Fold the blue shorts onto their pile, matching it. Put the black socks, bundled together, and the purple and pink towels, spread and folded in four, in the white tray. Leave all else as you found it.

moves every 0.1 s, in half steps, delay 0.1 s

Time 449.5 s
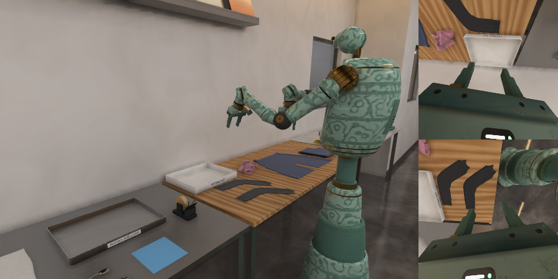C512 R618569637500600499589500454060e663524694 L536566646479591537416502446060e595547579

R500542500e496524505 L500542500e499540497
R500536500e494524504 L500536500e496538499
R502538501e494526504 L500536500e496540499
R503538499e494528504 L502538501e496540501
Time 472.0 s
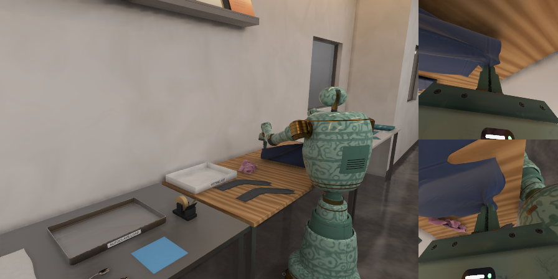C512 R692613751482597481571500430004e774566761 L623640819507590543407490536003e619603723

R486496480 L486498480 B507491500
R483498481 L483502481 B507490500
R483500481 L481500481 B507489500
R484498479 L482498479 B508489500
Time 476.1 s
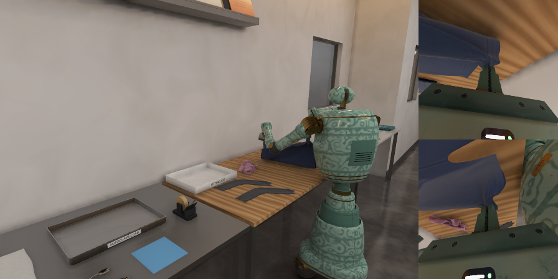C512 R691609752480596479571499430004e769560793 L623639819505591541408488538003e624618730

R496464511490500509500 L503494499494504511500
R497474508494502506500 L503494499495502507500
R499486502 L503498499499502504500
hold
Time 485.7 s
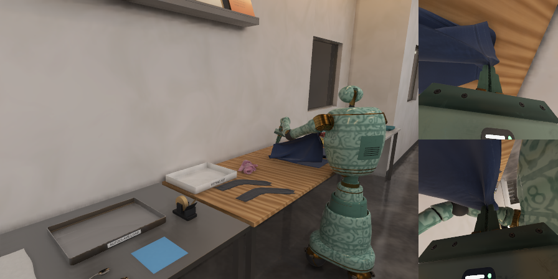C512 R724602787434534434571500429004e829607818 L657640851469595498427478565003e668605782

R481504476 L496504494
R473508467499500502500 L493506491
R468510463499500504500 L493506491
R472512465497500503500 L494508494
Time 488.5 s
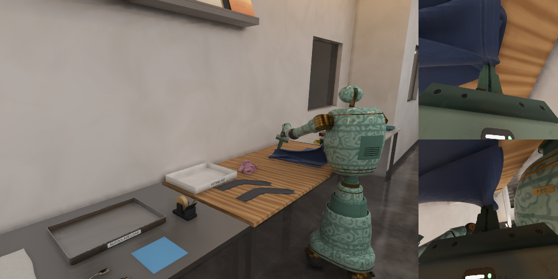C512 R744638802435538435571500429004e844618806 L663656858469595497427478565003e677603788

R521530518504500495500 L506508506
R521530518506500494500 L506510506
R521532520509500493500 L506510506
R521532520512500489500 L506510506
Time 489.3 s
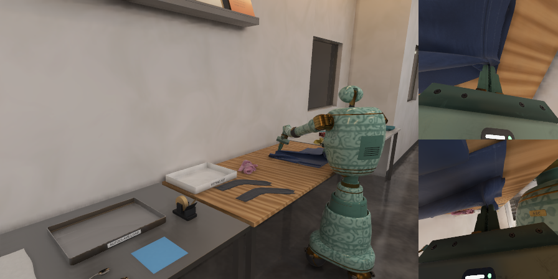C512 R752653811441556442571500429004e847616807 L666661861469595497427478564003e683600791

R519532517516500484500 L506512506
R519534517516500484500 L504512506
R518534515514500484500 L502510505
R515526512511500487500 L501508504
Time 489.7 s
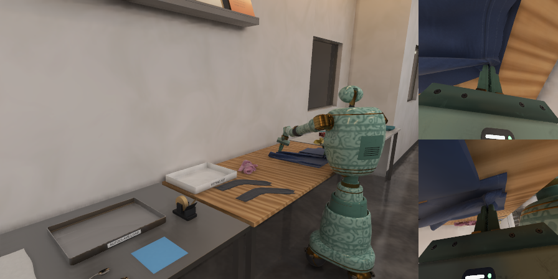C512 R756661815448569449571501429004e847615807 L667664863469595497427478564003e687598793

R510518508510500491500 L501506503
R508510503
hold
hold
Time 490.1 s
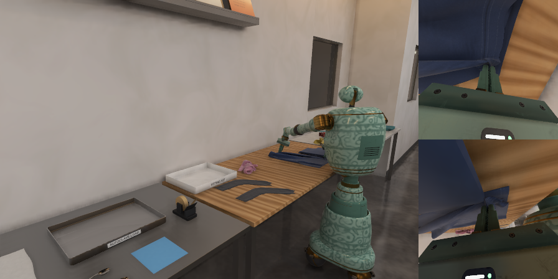C512 R758664817452574453571501429004e847615807 L667665863469595497427478564003e689596794

hold
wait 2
R496490492497500501500 L495494496
R491476488495500502500 L493488491
R484462484492500506500 L488484485
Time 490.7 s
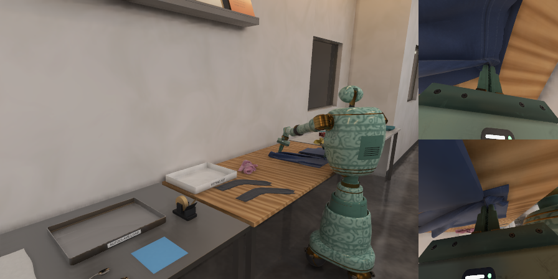C512 R757662816451573452571501429004e847615808 L667664863469595498427478564003e686599793

R478454479488500511500 L484480479
R474450476487498512500 L482476479
R473450475488498511500 L484476479
R473450475488500511500 L486478480498500499500
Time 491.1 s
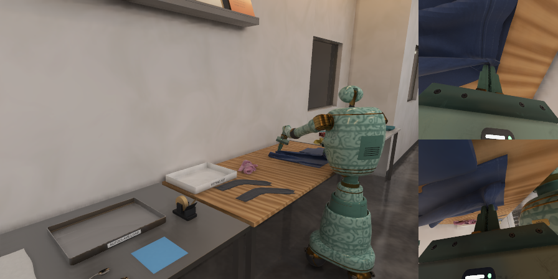C512 R751652811446564446571500430004e846614809 L664659859469595498427478565003e678604788

R473450475487500512500 L484478479
R474452478487500512500 L484478479
R474452478488500511500 L485478482
R473452475488500511500 L485480482
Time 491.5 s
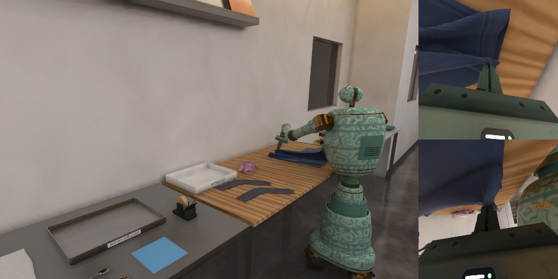C512 R745641806441554440571500429004e844614810 L660655855469595497427478565003e673607784

R471454473488500511500 L485482482
R471456473490500511500 L485482482
R473456475490500511500 L485482482
R473456475491500507500 L484484484497500501500
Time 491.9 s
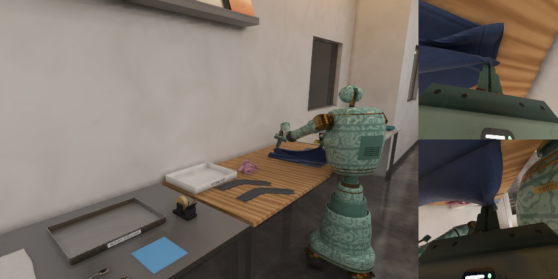C512 R739631801437544436571499430004e841615810 L657651851469595497427478565003e669608781

R473456475494500504500 L484484484493500502500
R473456475496500505500 L484484484492500504500
R471454473 L484484484492500504500
R471454473497500503500 L486484485492498504500
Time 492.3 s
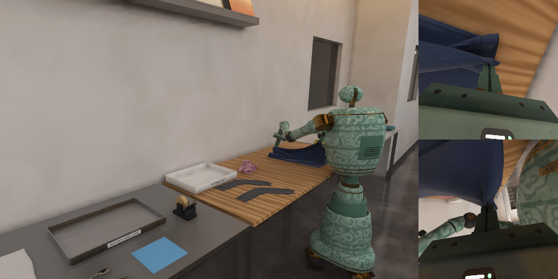C512 R732621795436540435571499430004e836614812 L653648847468594492427480566003e667608780

R469454472496500505500e476488513 L486484485493498502500
R469456472 L486484485493500502500
R470456470497500503500 L484484484492500504500
R470460470497500503500 L484486484492498504500e487488500
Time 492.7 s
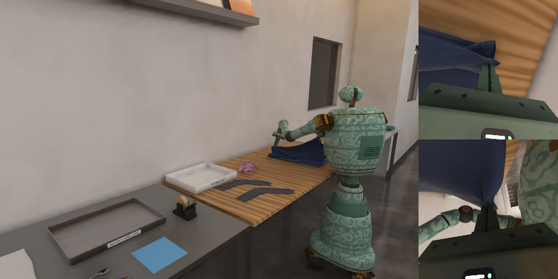C512 R725611789435537434571499430004e830611815 L650644844466593487427483566003e667607780

R470462470496500505500 L484488484493498502500e484486498
R468468470496500505500 L484488484493500502500e484488497
R469472468497500503500 L483488481493498502500e482488496
R469478468497500503500 L483490481493498502500e480488495
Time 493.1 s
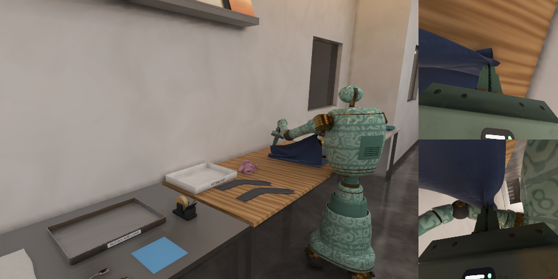C512 R718604783434533433571499430004e822610816 L647642840465592481426485566003e663604780

R469484468497500503500 L483492481495500502500e479488493
R468490465 L482494479497500503500e473488486
R466492463 L480492478e466484482
R465494462 L478494477e464484481
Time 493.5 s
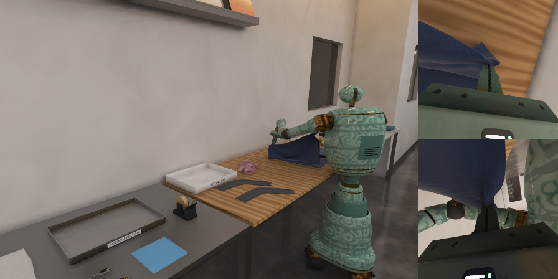C512 R711602775434531432571499430004e814610816 L642640836463590479426485566003e657601776

R464494464 L477494475e463482478
R463494461 L475496474e464482477
R463494460 L475496474e466482475
R461496459 L474496472e468484476
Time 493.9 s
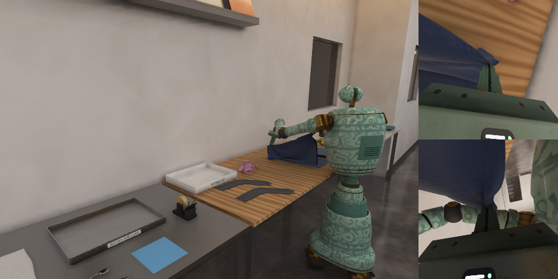C512 R702601767434532432571499430004e805609815 L637640831463590479426485566003e649597771

R463496461 L476496472e471484475
R470498466 L480498478e477486481
R481498476 L486498485498500499500e485488488
R491498488
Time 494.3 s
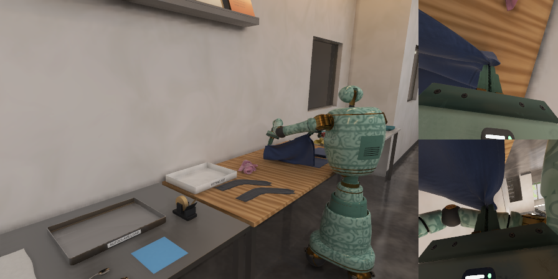C512 R695600760434532432571499430004e797609813 L632639826463590479426486566003e643595766

L499498497
hold
hold
hold
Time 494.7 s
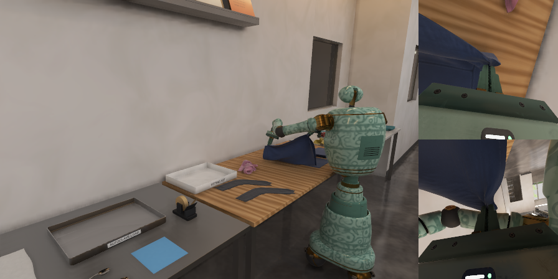C512 R695600759433532432571499430004e797609813 L632639826463590478426486566003e643594766

hold
hold
hold
hold
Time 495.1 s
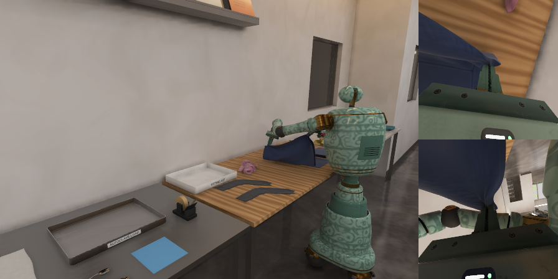C512 R695600759434531432571499430004e797609813 L632639826463590478426486566003e643594766

hold
hold
hold
hold
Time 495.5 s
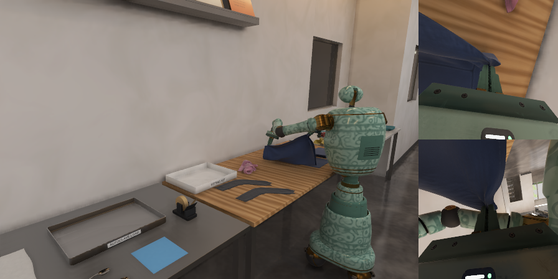C512 R695600759434531432571499430004e797609813 L632639826463590478426486566003e643594766

R500500500499500502500
hold
hold
R503498499
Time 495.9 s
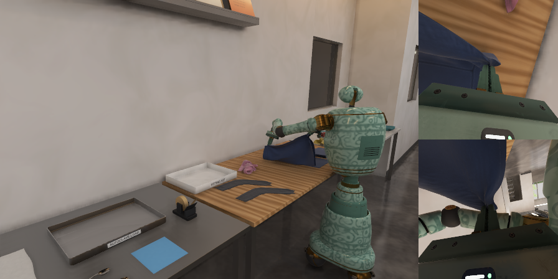C512 R695601760433531432571500430004e797610812 L632639826463590478426486566003e643594766

R503504499 L502500501
R503514499 L502504501
R504526499497502501500 L503508503e501496503
R508538501497502503500 L506512506e502496505
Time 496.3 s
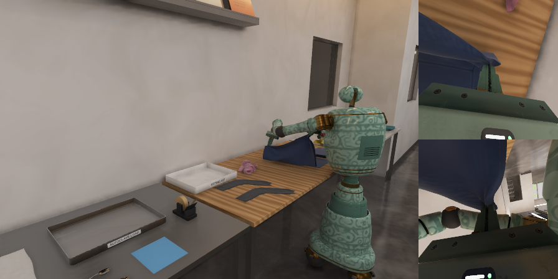C512 R695604760433530432571499429004e798612811 L632640826463590478426486566003e644594767

R514544503499500504500 L509514510e506502506
R515546505499500504500 L511514510503500499500
R514542507497500503500 L509512510
R514538507497500503500 L509512510
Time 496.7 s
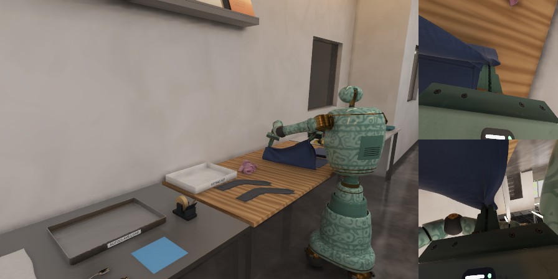C512 R698614761432527432571500429004e804620807 L634644829464591479426486566003e645595768

R516536510 L511512510
R518534515499500502500 L513512511
R521534518 L512510513
R525532519 L512510515
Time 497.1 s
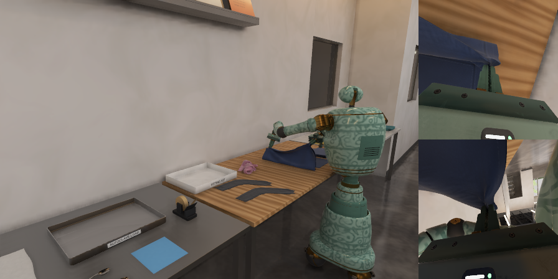C512 R702622764431525432571500429004e810625804 L637647831464591479426486566003e648597771

R528530523 L514508515
R531530526 L514508515
R531526528 L516508516
R532526530 L516508516
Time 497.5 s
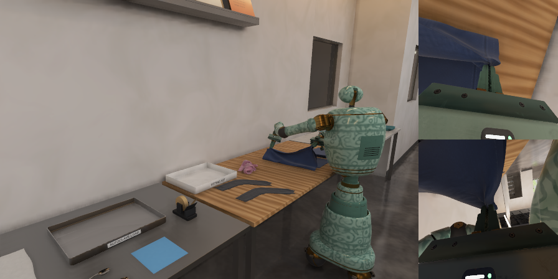C512 R709629770431525432570500429004e818627803 L640649835464591479426486566003e652598775

R534524531 L516508516
R534522529 L517506517
R532522528 L517506517
R532522528501500498500 L517506517
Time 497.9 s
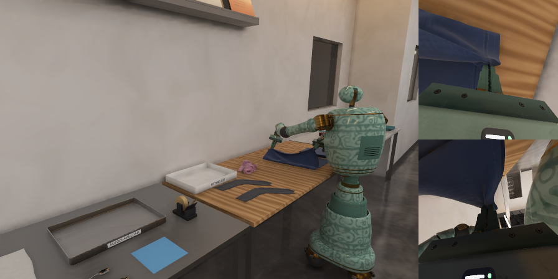C512 R716634777431525432570500429004e825628802 L643651839464591479426486566003e657598778

R532520530503500497500 L517506517
R532518530506500496500 L519506519
R532516530506500496500 L519506519
R534516531504500495500 L519506519
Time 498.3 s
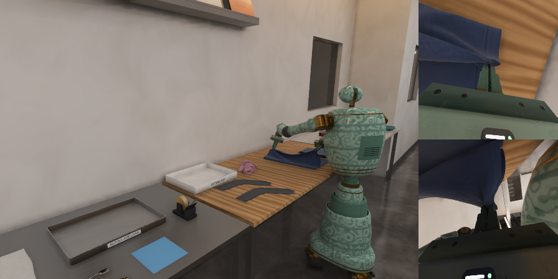C512 R723638784432529433570501429004e831626803 L647653843464591479426486566003e662598783

R534516531505500493500 L521504520
R534514531506500494500 L522504521
R536514532506498496500 L521504520
R535514533506498496500 L521506520
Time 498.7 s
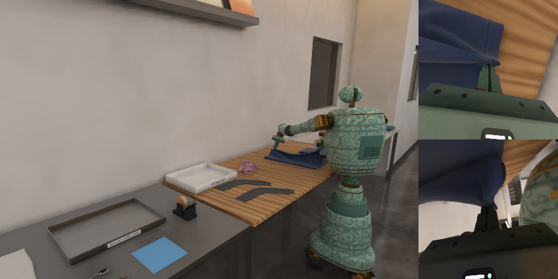C512 R731642791433535434571500429004e836623804 L652654848464591479426486566003e669597787

R533514533504500495500 L521506520
R534516531505500493500 L519506519
R532516530506500494500 L519506519502502501500
R532518530508500494500 L519508519
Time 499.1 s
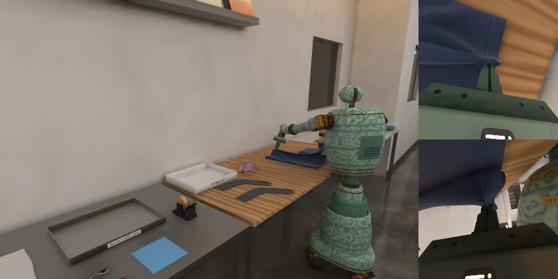C512 R739645798435540435571500429004e841621805 L656656852464591479426486566003e678594792

R532522530510500491500 L519508519504500499500
R531524532510500489500 L519508519510502497500
R529526532513500488500 L517510519512502496500
R530528530514500486500 L516514516510502497500
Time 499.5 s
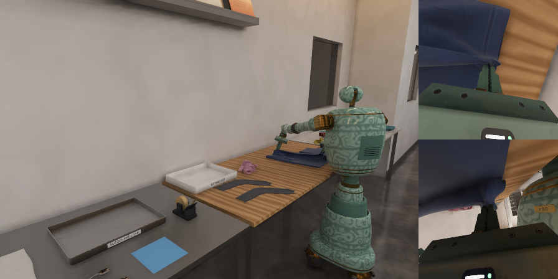C512 R745651805439550439571500429004e844618807 L660658856465593485426483566003e682593794

R530528530513500488500 L519514517510502497500
R529530532513500488500 L519514517510502495500
R529530532514500486500 L516514514510502495500
R529532532514500486500 L516514514511502498500
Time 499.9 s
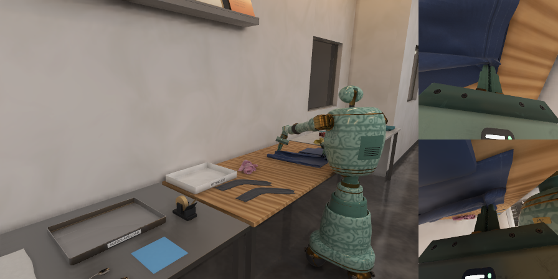C512 R752658813444562445571500429004e845615808 L664662860468594492427481565003e684595794

R524528528510500489500 L514512514510502497500
R519522519509500493500 L511510510507502498500
R513514511506500494500 L506506506504500499500
L502502501503500499500
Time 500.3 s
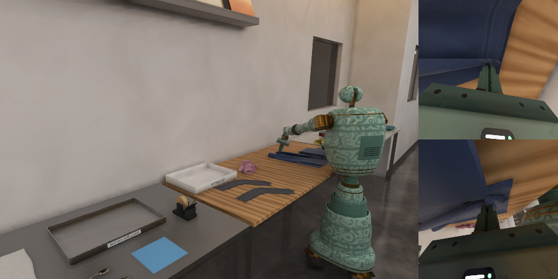C512 R756663817448569449571500429004e846614808 L667664862469595497427478565003e684596793

hold
hold
hold
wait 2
R500500500500500500510 L500500500500500500510
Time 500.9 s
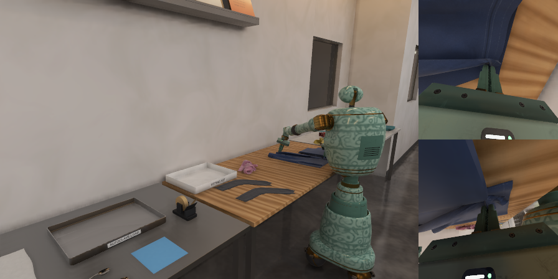C512 R756663817449569449571500429004e846614809 L667664862470595498427478565003e683596793

hold
R501498498
L500498500
hold
hold
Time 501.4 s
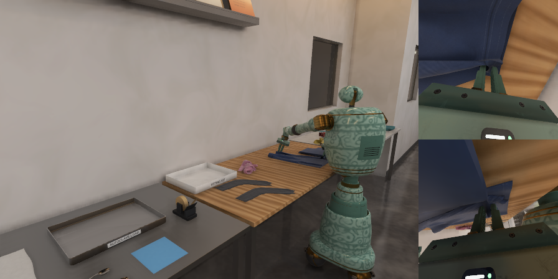C512 R756663817449569449571500429014e846614809 L667664863470595498427478565013e684596793

hold
R500498500
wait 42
R501500498500500500514 L501498498500500500515
hold
hold
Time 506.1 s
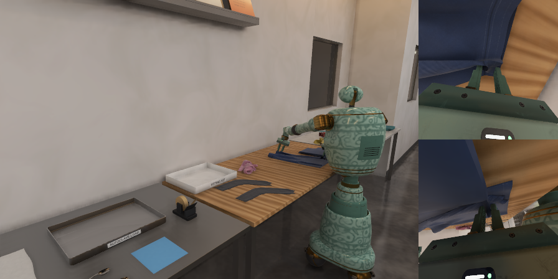C512 R756663817449569449571500429028e846614809 L667664863470595498427478565028e684596793

hold
hold
hold
hold
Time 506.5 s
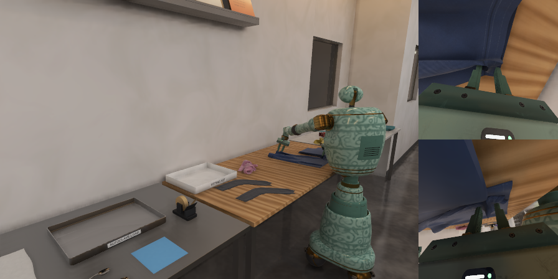C512 R757663817449569449571500429028e846614809 L667664863470595498427478565028e684596793

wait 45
R503494503500500500515 L503494503500500500515
R507486509500500500519 L508488507500500500519
R517474519 L513474511
R524462523502500501503 L517462512500500500503
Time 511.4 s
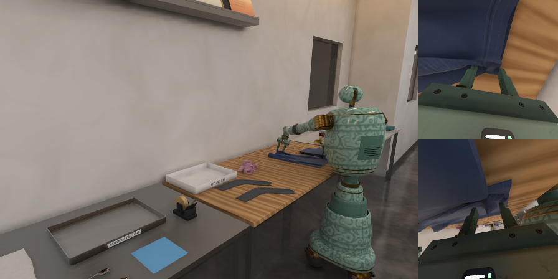C512 R758660820449569449571500429047e847612809 L669661864470595498427479565047e686594795

R519458517503500497500 L512456508
R511458510504500495500 L508456503503500499500
R504460508507500492500 L505458498504500495500
R500460506510500489503 L505460491505500493503
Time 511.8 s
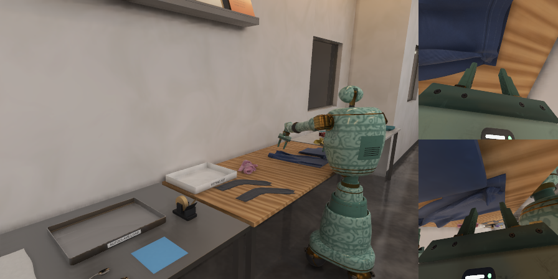C512 R761651823451573452570500429050e850607812 L671652865471596499426479564050e682592794

R499462508512500489500 L510460484505500493500
R497462509512500489500 L514460479503502492500
R494462511511500487500 L515460476503502492500
R491462514511500487503 L515460469503500492503
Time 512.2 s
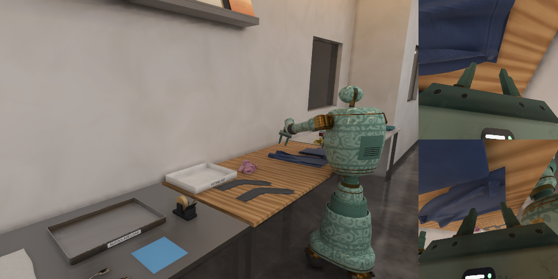C512 R761642825458581459570500429053e848600816 L673643862476597503426480564053e672595789

R488462515510500489500 L515462463502500494500
R488462515512500489500 L517462459504500495500
R488462517512500489500 L517462453503500492500
R488464517510500489500 L514464448503500492500
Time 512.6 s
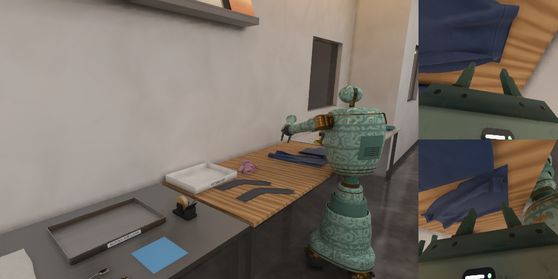C512 R758634829465587466570500429056e844592821 L677634853481598506425481564056e662596783

R490470516508500490500 L512470455502500494500
R492480510506500494500 L508480467499500496500
R497490503 L504490482
hold
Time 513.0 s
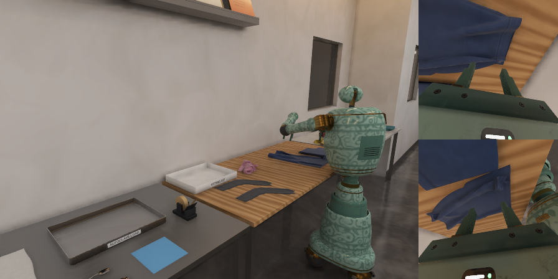C512 R756629831470591470570500429056e840588823 L678629846483598508425482564056e655594779

hold
R500500500
B500500501
B501497507
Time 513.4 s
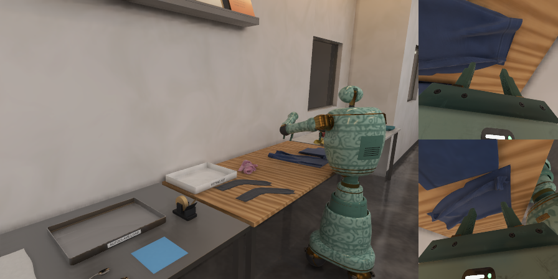C512 R756630831470591470570500429056e840588823 L678629845484598507425483564056e655594779

B502491520
B504484534
B505478546
B507474557
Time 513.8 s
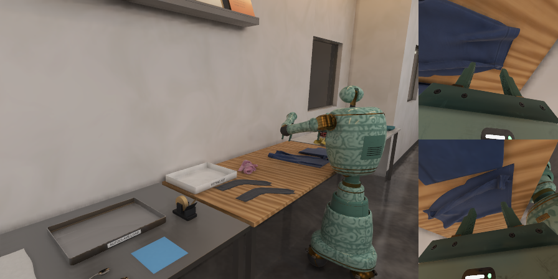C512 R751630833473591468577500436056e836588833 L672629840483598505419483556056e656594772

B508471564
B509468570
B509467571
B509468571
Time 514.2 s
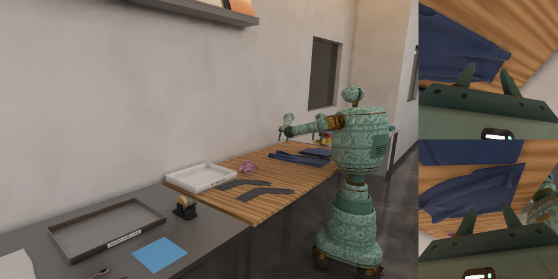C512 R740630835480591463589500454056e822588853 L662629825482598502409483538056e660594755

B509469567
B508472561
B506477552
B504482539
